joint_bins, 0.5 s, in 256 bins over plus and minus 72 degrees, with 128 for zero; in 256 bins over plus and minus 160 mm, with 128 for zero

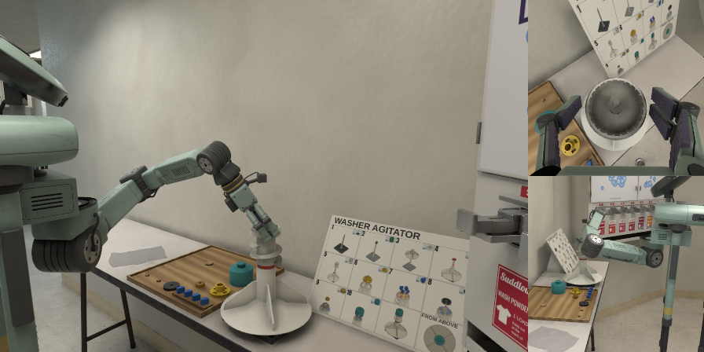R joints -43 102 63 125 92 83 -53, 668 -202 1010, 48 -31 -82, -54 -84 0, 100. Torso joints 599. Base. Camera 7 -867 1305, 69 71 -16, 72 -70 0

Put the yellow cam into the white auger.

112 123 119 149 121 131 124 127 128 128 128 128
